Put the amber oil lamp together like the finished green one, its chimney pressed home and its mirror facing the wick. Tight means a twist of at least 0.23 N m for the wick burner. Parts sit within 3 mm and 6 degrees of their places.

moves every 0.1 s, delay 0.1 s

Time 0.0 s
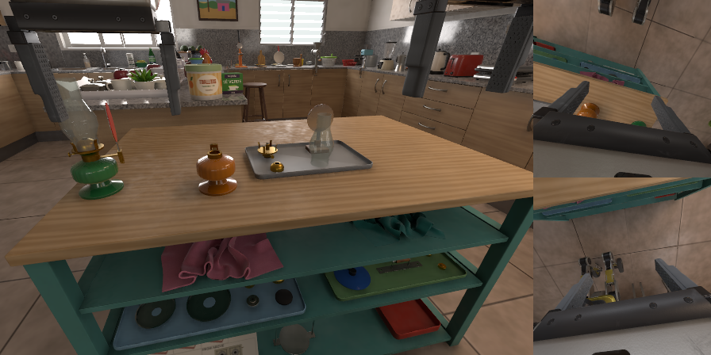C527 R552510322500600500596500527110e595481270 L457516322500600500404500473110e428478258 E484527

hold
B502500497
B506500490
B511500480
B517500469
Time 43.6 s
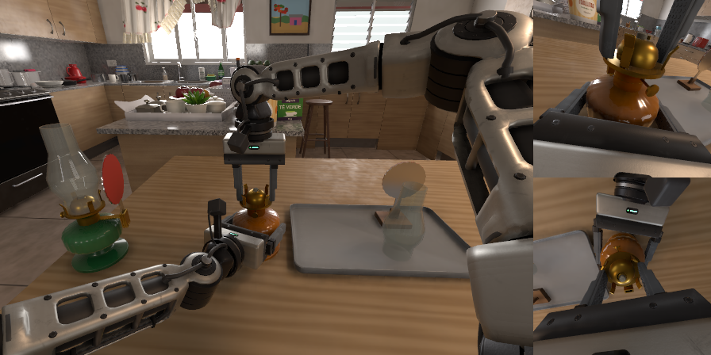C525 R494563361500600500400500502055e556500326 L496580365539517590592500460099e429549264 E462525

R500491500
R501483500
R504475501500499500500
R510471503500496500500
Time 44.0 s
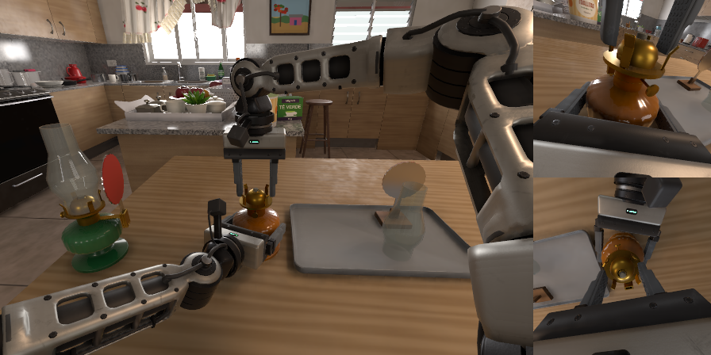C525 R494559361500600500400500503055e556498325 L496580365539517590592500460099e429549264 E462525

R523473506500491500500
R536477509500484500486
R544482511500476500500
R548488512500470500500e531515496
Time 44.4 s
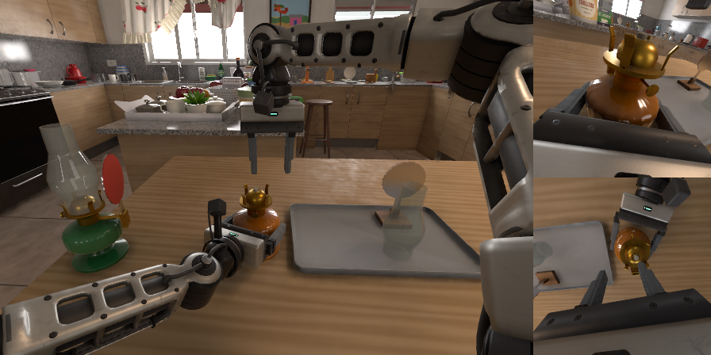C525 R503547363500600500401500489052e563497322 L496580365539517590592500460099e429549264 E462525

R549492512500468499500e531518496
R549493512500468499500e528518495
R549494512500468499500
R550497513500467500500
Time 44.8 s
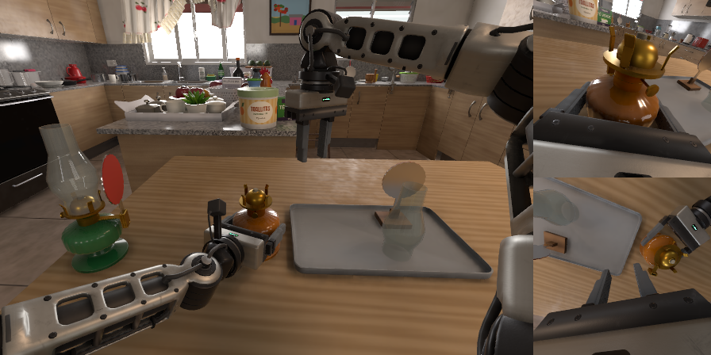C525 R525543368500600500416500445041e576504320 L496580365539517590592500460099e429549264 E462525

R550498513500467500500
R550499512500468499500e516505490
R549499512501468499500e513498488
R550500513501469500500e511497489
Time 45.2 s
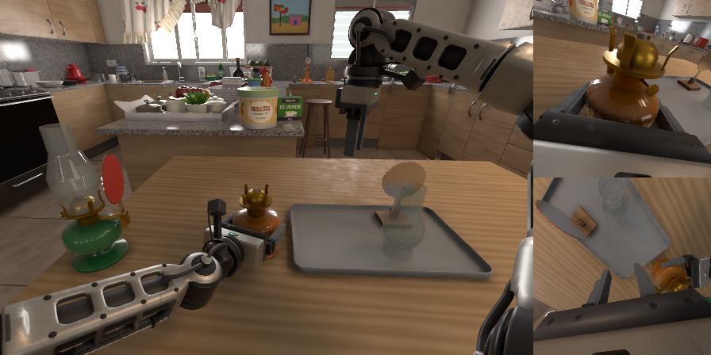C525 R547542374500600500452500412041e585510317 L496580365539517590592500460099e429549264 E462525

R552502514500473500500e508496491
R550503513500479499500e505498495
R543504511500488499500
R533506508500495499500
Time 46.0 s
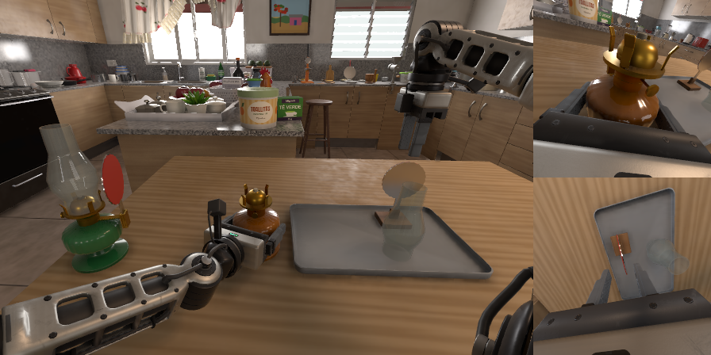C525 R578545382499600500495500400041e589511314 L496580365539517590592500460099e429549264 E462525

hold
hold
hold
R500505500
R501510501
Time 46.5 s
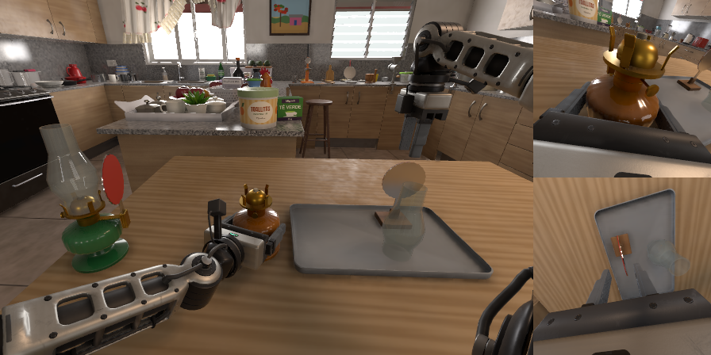C525 R578545382500600500495500400041e590511313 L496580365539517590592500460099e429549264 E462525

R503518501500499500500
R503524501
R502525500
R501521500
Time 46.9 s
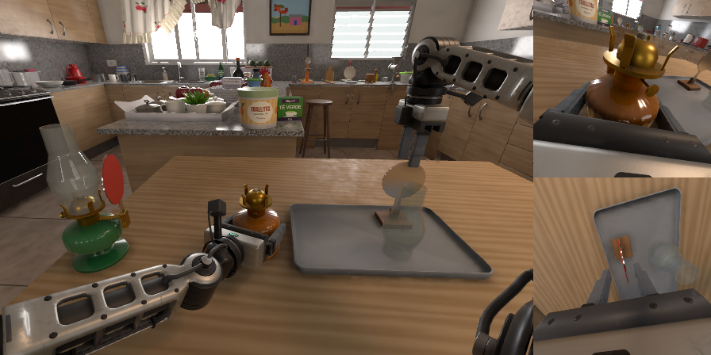C525 R579553382500600500496500400041e592515313 L496580365539517590592500460099e429549264 E462525

R500512500
R500506500
hold
hold
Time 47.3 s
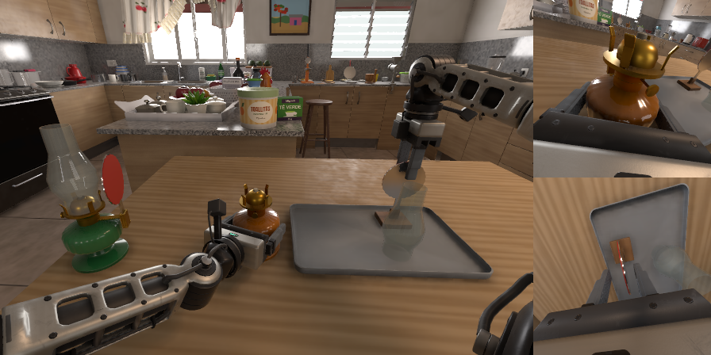C525 R579559382500600500495500400041e594519313 L496580365539517590592500460099e429549264 E462525

R500500500501500500460
hold
hold
hold
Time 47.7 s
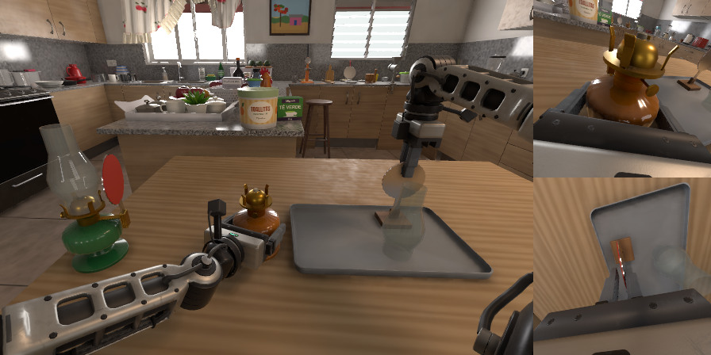C525 R579559382500600501495501400002e594520313 L496580365539517590592500460099e429549264 E462525

hold
hold
R500493500
R499485500
R498478500
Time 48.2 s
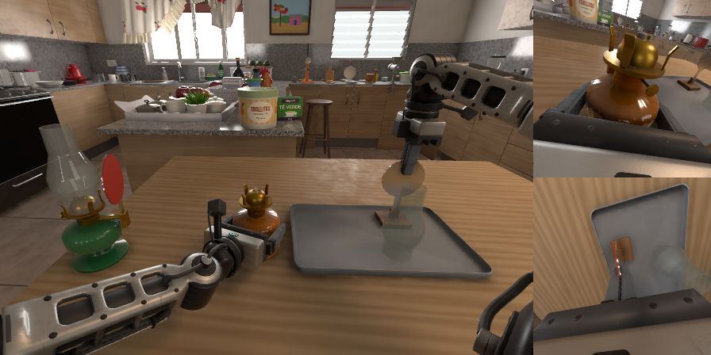C525 R579557382500600501495501400002e594519313 L496580365539517590592500460099e429549264 E462525

R494476500
R480477499
R466480498
R457484497
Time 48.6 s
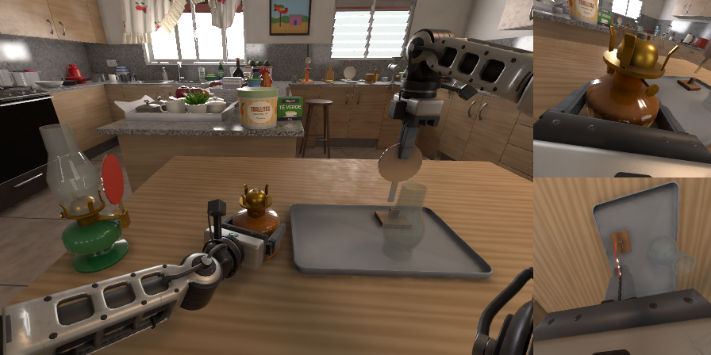C525 R573547382500600501495501400002e590512313 L496580365539517590592500460099e429549264 E462525

R452486497
R450488497
R449489497499499501500
R449490497
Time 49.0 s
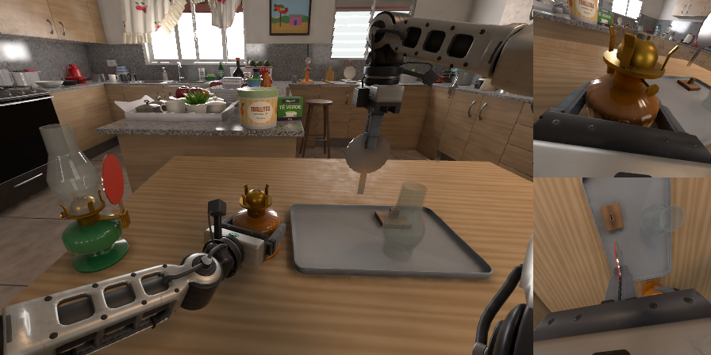C525 R552541380500600500496501400002e582503315 L496580365539517590592500460099e429549264 E462525

R449491497e473488508
R449492497
R449493497
R449493497
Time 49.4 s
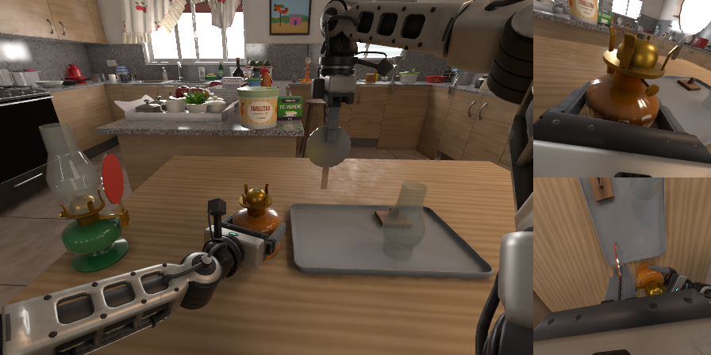C525 R530537379500600500496500400002e570497319 L496580365539517590592500460099e429548264 E462525

R449494497500499500500
R449495497
R450496497
R457499498e468501506
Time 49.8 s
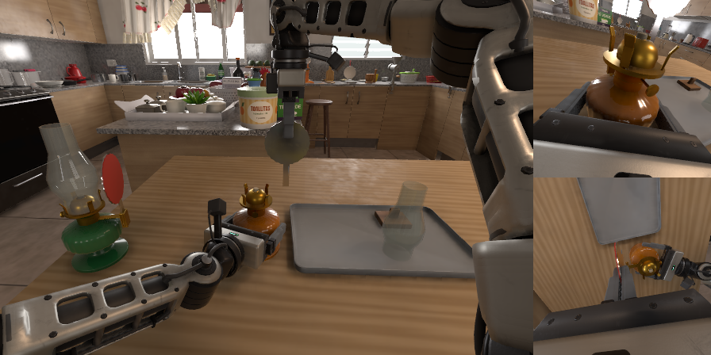C525 R507535377500600500497500400002e553492321 L496580365539517590592500460099e429549264 E462525

R466502498e476506506
R479503499e486506505
R489503499e495504503
Re500503502
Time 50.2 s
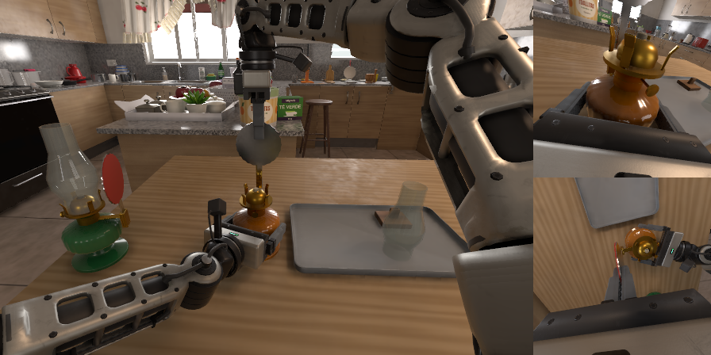C525 R494536377500600500497500400002e542494324 L496580365539517590592500460099e429549264 E462525

R500502500
R500501500
hold
hold
hold
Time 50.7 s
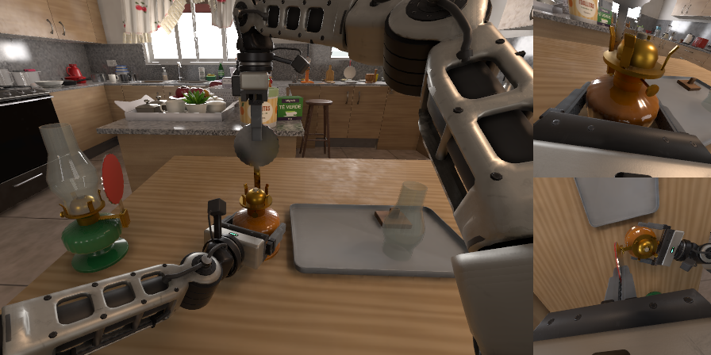C525 R494536377500600500497500400002e542495324 L496580365539517590592500460099e429549264 E462525

hold
R501500500
R501502501500499500500
R501504501
R500505500
R500505500
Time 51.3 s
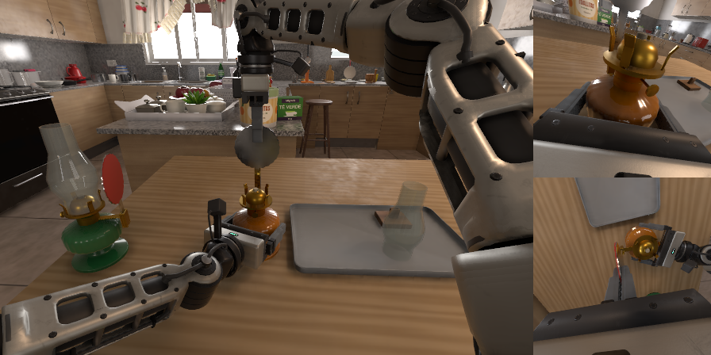C525 R494537377500600500498500400002e542495325 L496580365539517590592500460099e429549264 E462525

R500506500
R501506500
R501505500
R500505500
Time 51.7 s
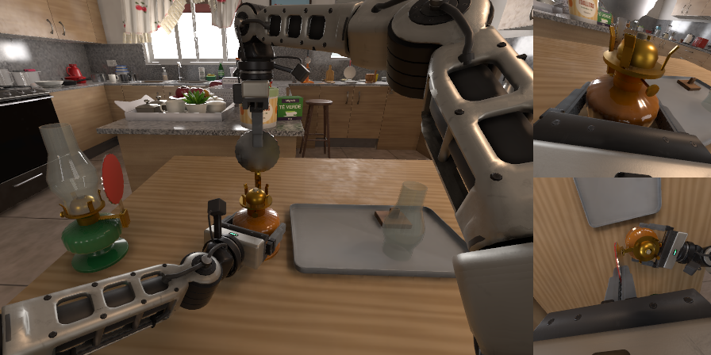C525 R494540377500600500498500400002e543495325 L496580365539517590592500460099e429549264 E462525

R500506500
R500506500
R500505501
R500505502
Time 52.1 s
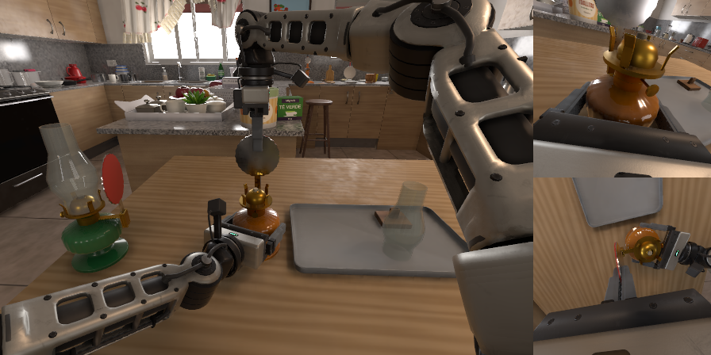C525 R494542377500600500498500400002e544496325 L496580365539517590592500460099e429549264 E462525

R500505502
R500506502500500500500
R500506501
R500506501
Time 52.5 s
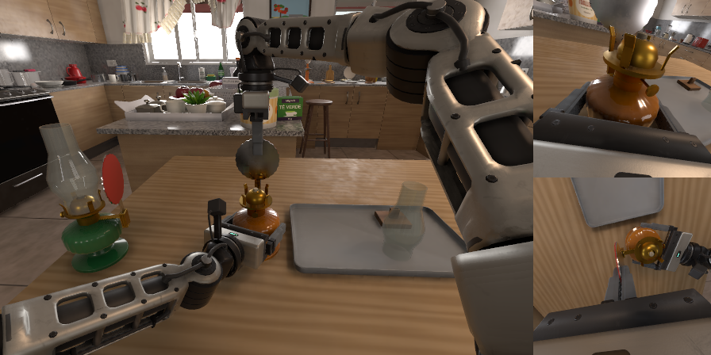C525 R494545377500600499498499400002e544497326 L496580365539517590592500460099e429549264 E462525

R500504501
R501503501
R500502501
R500501501
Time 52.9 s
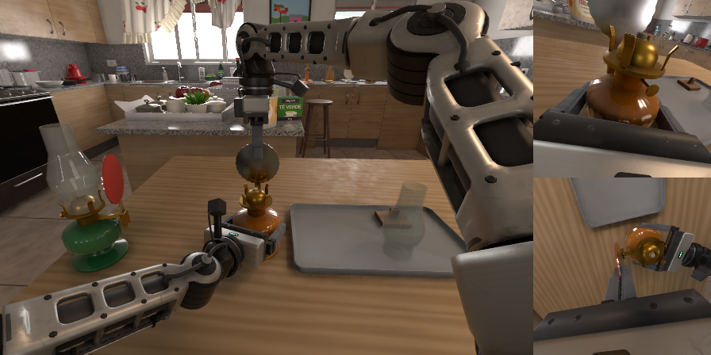C525 R494546377500600499498499400002e544498326 L496580365539517590592500460099e429548264 E462525

hold
hold
R500501501500500500528
hold
hold
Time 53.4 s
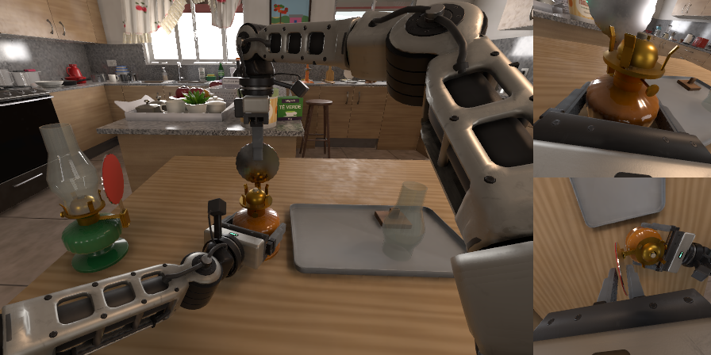C525 R494547378500600498498498400030e544498326 L496580365539517590592500460099e429548264 E462525

hold
R500498500
R500492500
R501483500
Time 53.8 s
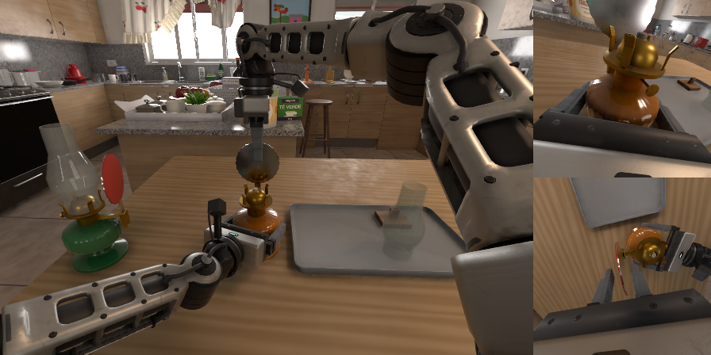C525 R494546378500600499498499400030e544498326 L496580365539517590592500460099e429549264 E462525

R503474499
R508470497
R521475493
R534483489501500500535e536495493
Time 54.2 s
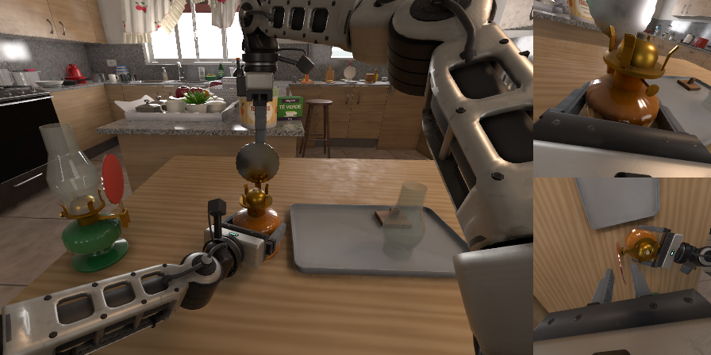C525 R497535377500600499498499400030e543495324 L496580365539517590592500460099e429549264 E462525

R545492486
R550498484
R551503484
R551507484
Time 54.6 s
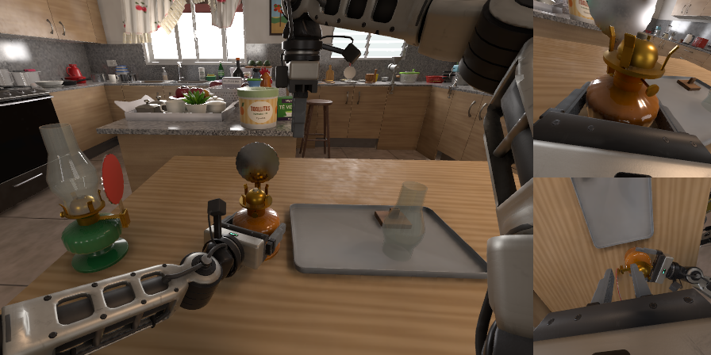C525 R517532370499600500498500400039e562494320 L496580365539517590592500460099e429549264 E462525

R551509484500500499500
R551510483e543516480
R551511483e539513476
R549511484e536515475
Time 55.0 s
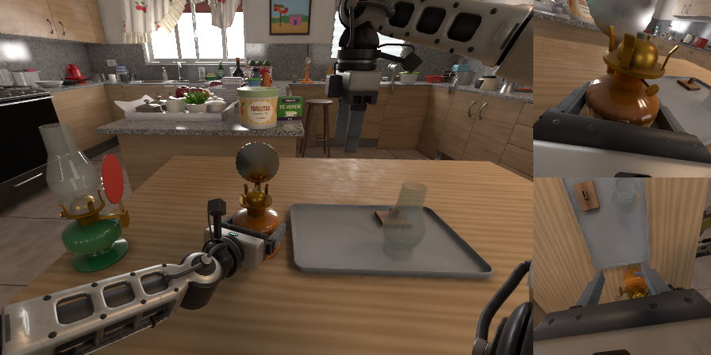C525 R539536363500600501498501400065e583501313 L496580365539517590592500460099e429549264 E462525

R544512487e530521481
R539512488e526527486
R536513488e523523483
R534514489500500499500e519508476
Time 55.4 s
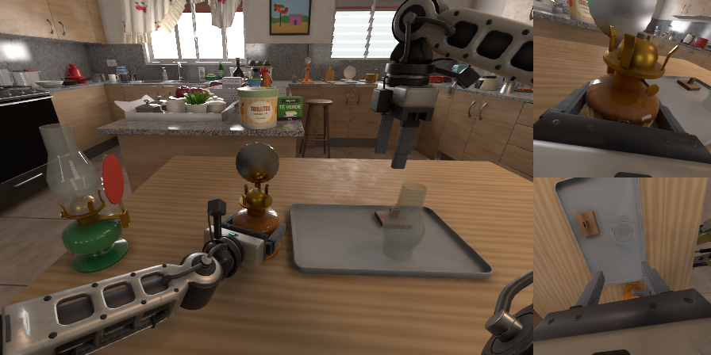C525 R557541357499600501499501400065e597511305 L496580365539517590592500460099e429549264 E462525

R529513491e514496474
R519510494e507492482
R509507497e503492488
R504503499e500492494
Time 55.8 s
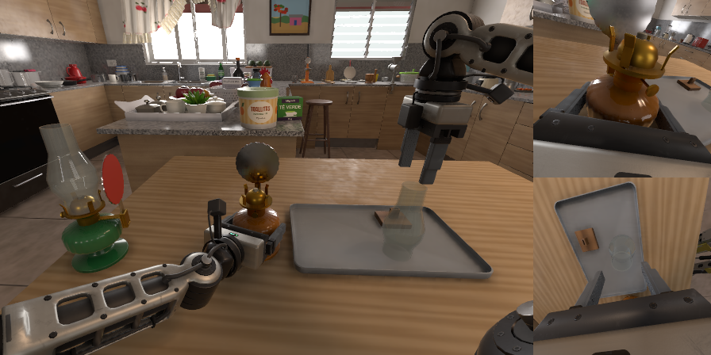C525 R567546354500600501498501400065e604512295 L496580365539517590592500460099e429549264 E462525

Re499494497
hold
hold
hold
R501504500e500497497
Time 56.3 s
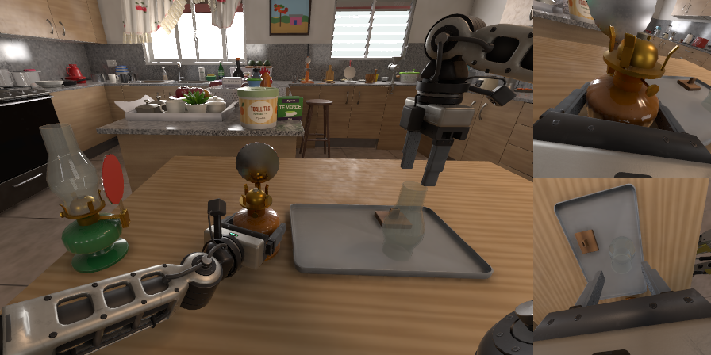C525 R568547354500600501498501400065e604510294 L496580365539517590592500460099e429549264 E462525

R501508500e499494496
R502514500e500494495
R503520500e501498496
R502521500e502502497
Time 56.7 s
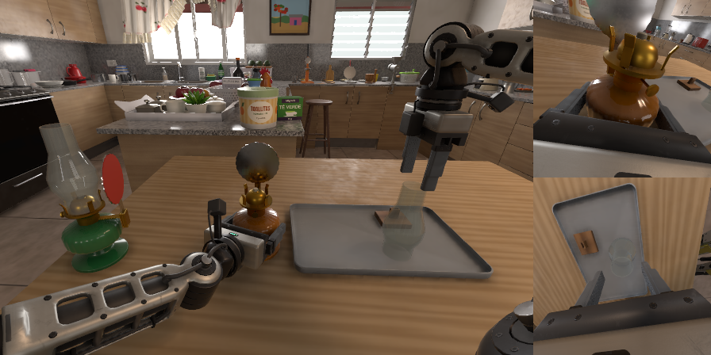C525 R568550354500600501498501400065e604508292 L496580365539517590592500460099e429549264 E462525

R501518500e502504499
R500511500e501502500
R500505500
R500502500499500500500
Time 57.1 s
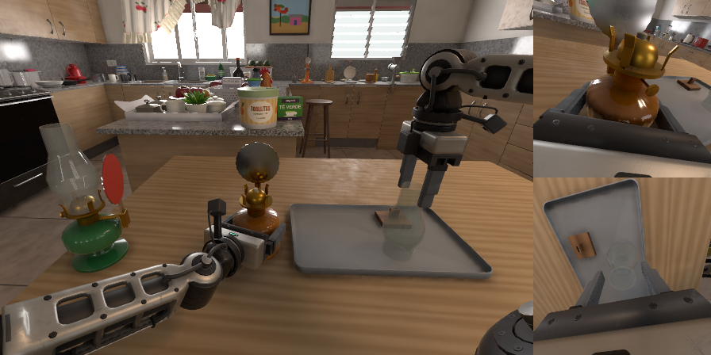C525 R569558354500600501498501400065e604509291 L496580365539517590592500460099e429549264 E462525

hold
hold
R500500500500500500463
hold
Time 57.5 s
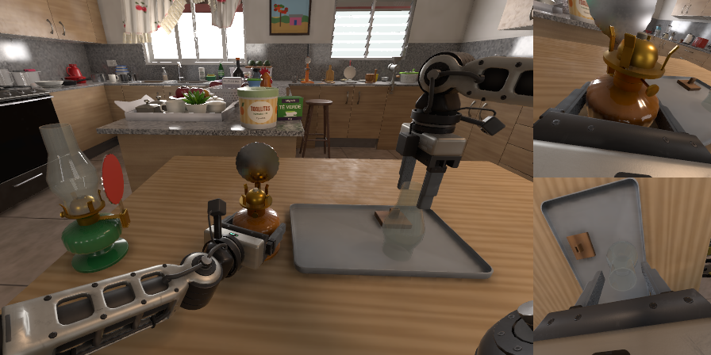C525 R569558354500600500498500400065e604509292 L496580365539517590592500460099e429549264 E462525

hold
hold
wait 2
R500493500
R499484500
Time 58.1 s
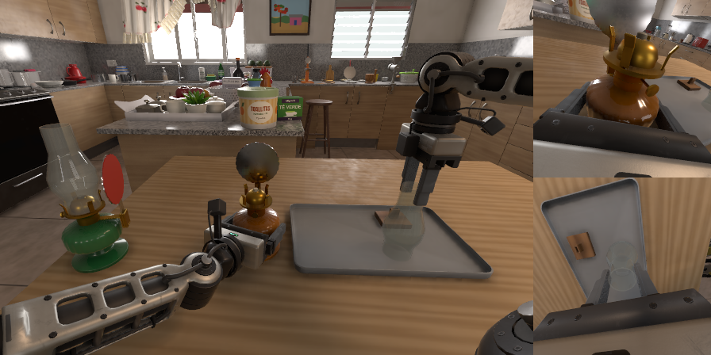C525 R569558354500600500498500400042e604509292 L496580365539517590592500460099e429549264 E462525

R493474500
R485466501e491490508
R473463503e482476510
R462464504e475469511
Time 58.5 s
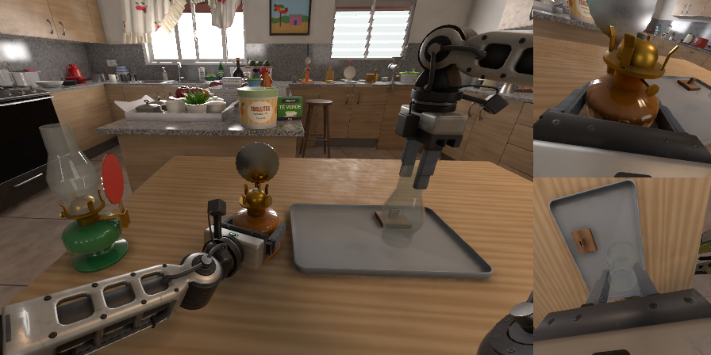C525 R566548354500600500498500400042e602507294 L496580365539517590592500460099e429549264 E462525

R456468504e471470513
R454471504e469472512
R452474504e466472511
R450475505e463475512
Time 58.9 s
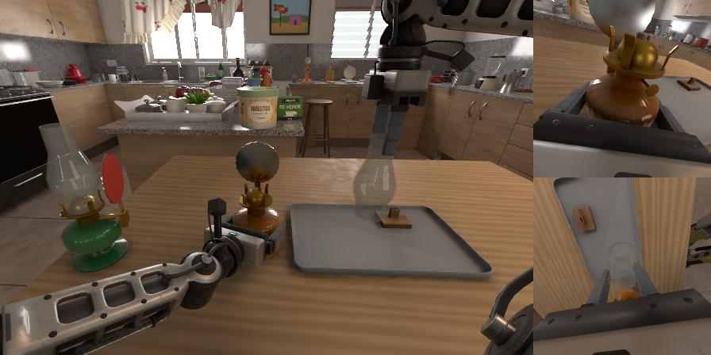C525 R548533356501600499498499400042e589493299 L496580365539517590592500460099e429549264 E462525

R449477505e462480513
R449479505
R449480505e459487513
R448482505e460496517
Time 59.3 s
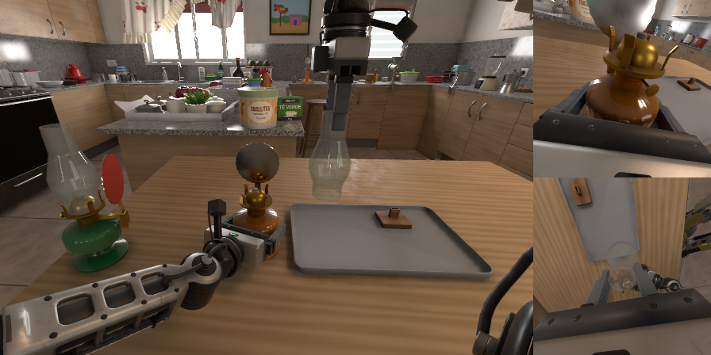C525 R526524358501600499498499400042e572483305 L496580365539517590592500460099e429549264 E462525

R448486505e460502519
R449490505e459503517
R458497504e467505514
R470504503e479510514
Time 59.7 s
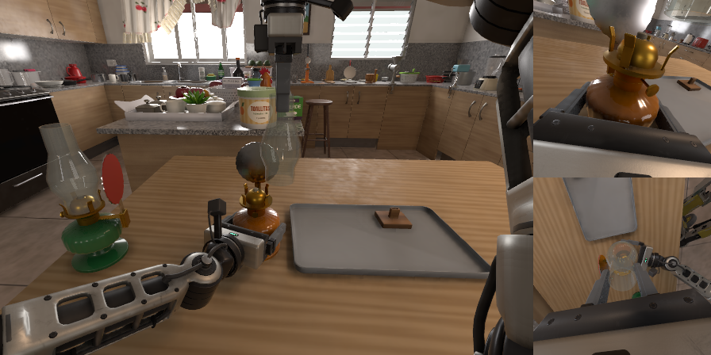C525 R503517360500600499498499400042e553483313 L496580365539517590592500460099e429549264 E462525

R483508502e492511511
R492509501e500508506
R498506500
R499503500
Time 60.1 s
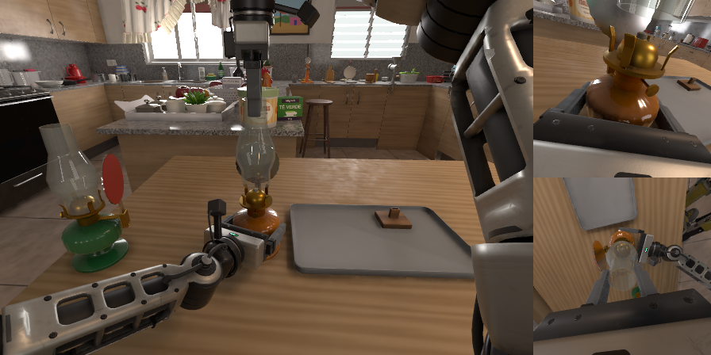C525 R494520361500600500498500400042e547487318 L496580365539517590592500460099e429549264 E462525

hold
hold
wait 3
R501500500
R502501500
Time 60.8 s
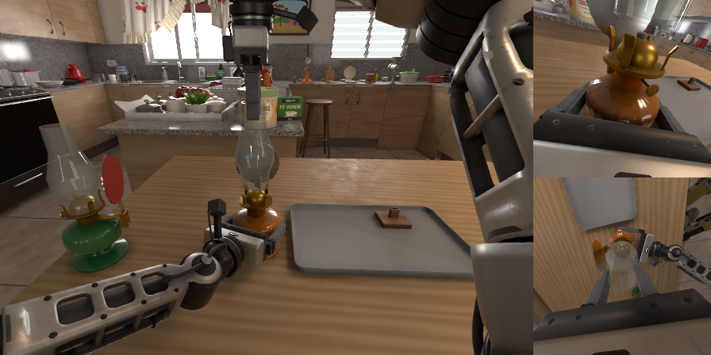C525 R494521361500600500498500400042e547487318 L496580365539517590592500460099e429549264 E462525

R503503500
R502505500
R500505500
R499505499
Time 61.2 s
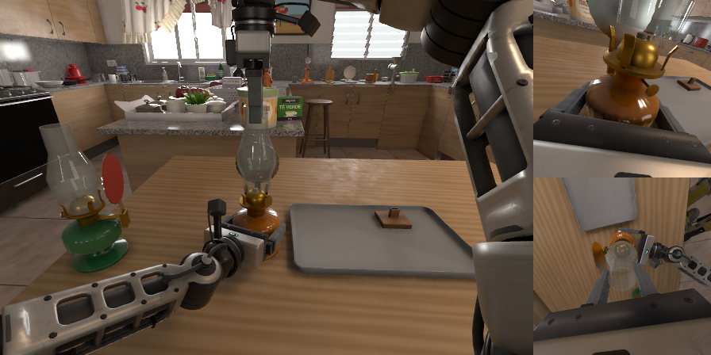C525 R494523361500600500498500400042e549487318 L496580365539517590592500460099e429549264 E462525

R500506500
R501505500
R500505500
R500505500
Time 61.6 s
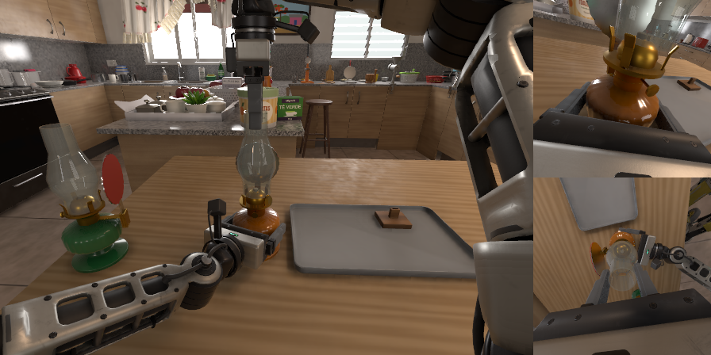C525 R494525361500600500498500400042e550488318 L496580365539517590592500460099e429549264 E462525

R501506500
R501506500
R500506500
R500505500
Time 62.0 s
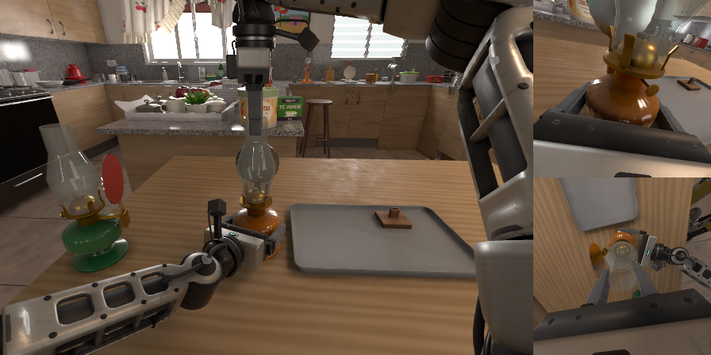C525 R494528361500600500498500400042e551489319 L496580365539517590592500460099e429549264 E462525

R500504500
R500503500
R500504500
R500505500
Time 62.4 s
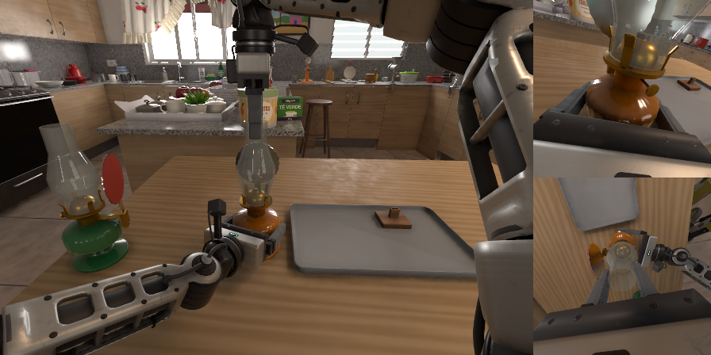C525 R494529361500600500498500400042e551489319 L496580365539517590592500460099e429549264 E462525

R500506500
R500508500
R500509501
R501511501
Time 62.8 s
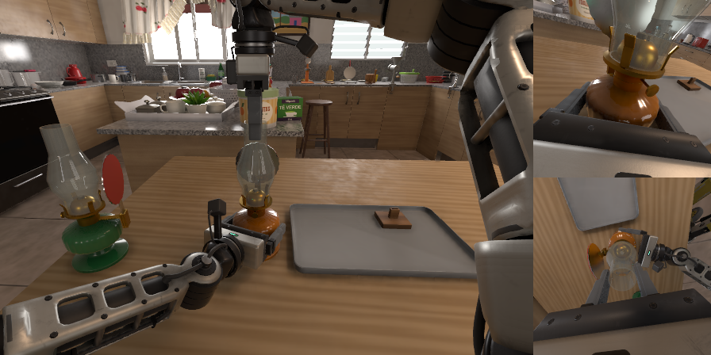C525 R494530361500600501498501400042e552489319 L496580366539517590592500460099e429549264 E462525

R501511501
R500500501 L500501501
R501500501
hold
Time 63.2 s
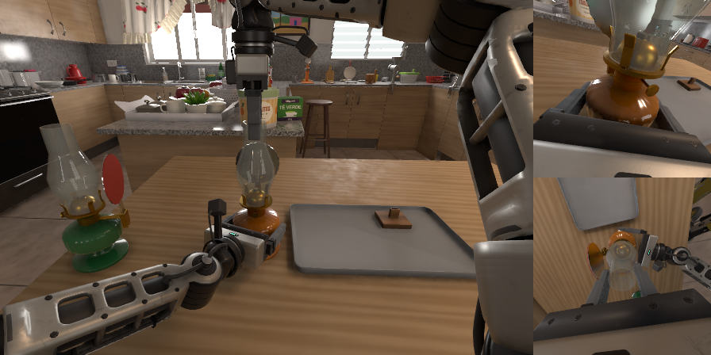C525 R494529361500600500498500400042e551489319 L496580365539517590592500460099e429549264 E462525

hold
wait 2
R502499500
hold
hold
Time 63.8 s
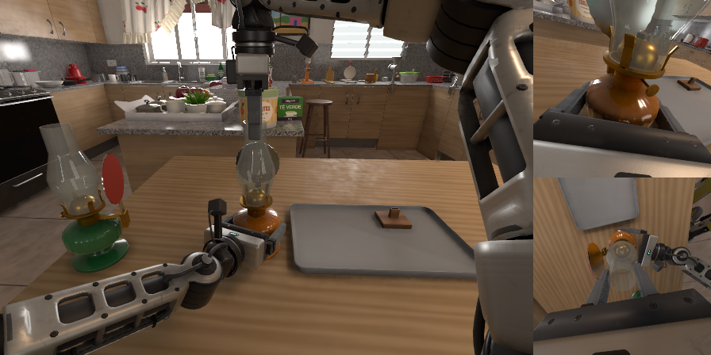C525 R494529361499600500498500400042e551489319 L496580365539517590592501460099e429548264 E462525

hold
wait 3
R501499500500500499528 L500501500500500500511
hold
hold
